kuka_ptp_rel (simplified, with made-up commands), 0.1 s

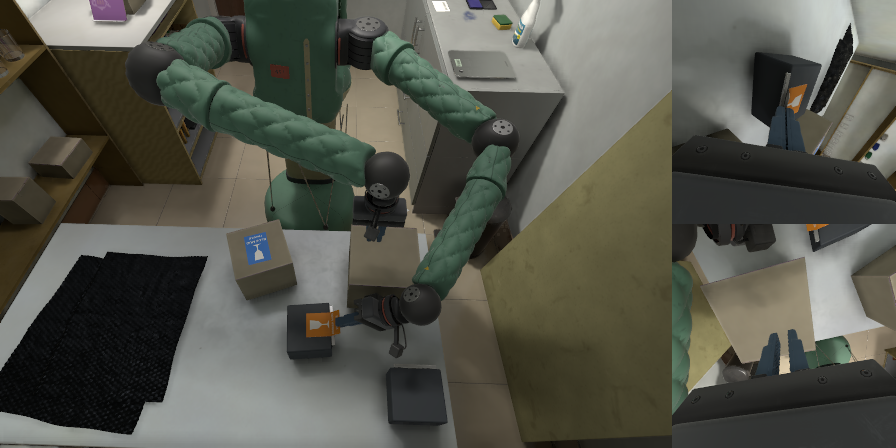R joints 111 -1 -106 76 -65 80 -107, 779 263 992, 0 0 -100, -2 -100 0, 13. L joints 86 43 -95 75 -39 58 15, 940 192 846, 2 -80 -60, 4 -60 80, 0. Torso joints 543. Base. Camera 1210 182 1657, -57 -1 -82, -4 100 1

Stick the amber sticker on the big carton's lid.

L: PTP_REL {A1 0.53, A2 0.39, A3 0.15, A4 0.28, A5 -0.01, A6 0.48, A7 0.42}
L: GRIP(0.0)
